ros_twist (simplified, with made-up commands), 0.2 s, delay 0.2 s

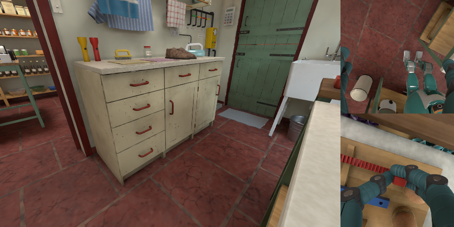R 550 -719 71, 31 -13 -94, -6 -99 12, 2, tips 0 -12 144, 12 -1 142, -12 15 147. L 540 275 370, 0 0 -100, 0 -100 0, 126, tips 0 75 145, 12 -74 147, -12 -74 147. Base. Head 22 25. Camera 187 34 171, 84 34 -42, 38 -93 0

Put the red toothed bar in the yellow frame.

right_twist: {linear: {x: 0.001, y: 0.000, z: 0.096}, angular: {x: 0.00, y: 0.00, z: 0.00}}
right_gripper: {position: 0.000}
right_thumb: {thumb_x: 0.000, thumb_y: 0.000, thumb_z: 0.000}
right_index: {index_x: 0.000, index_y: 0.000, index_z: 0.000}
right_middle: {middle_x: 0.000, middle_y: 0.000, middle_z: 0.000}
left_twist: {linear: {x: 0.000, y: 0.000, z: 0.000}, angular: {x: 0.00, y: 0.00, z: 0.00}}
left_gripper: {position: 0.126}
left_thumb: {thumb_x: 0.000, thumb_y: 0.000, thumb_z: 0.000}
left_index: {index_x: 0.000, index_y: 0.000, index_z: 0.000}
left_middle: {middle_x: 0.000, middle_y: 0.000, middle_z: 0.000}
cmd_vel: {linear: {x: 0.000, y: 0.000}, angular: {z: 0.00}}
head: {pan: 0.00, tilt: 0.00}
